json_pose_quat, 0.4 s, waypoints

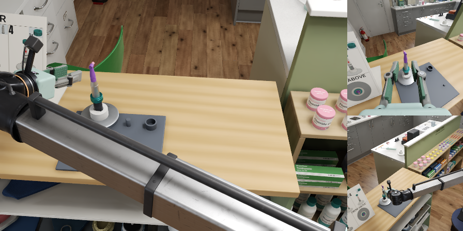R 822 -562 227, -37 -85 -37, -92 40 -1, 32. Camera 537 109 762, 4 -72 -70, -100 -7 2
{"arm": {"position": [0.822, -0.562, 0.227], "rotation": [0.469, 0.450, -0.694, 0.311], "gripper": 0.032}}

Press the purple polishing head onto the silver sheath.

{"arm": {"position": [0.835, -0.530, 0.247], "rotation": [0.469, 0.449, -0.694, 0.311]}}
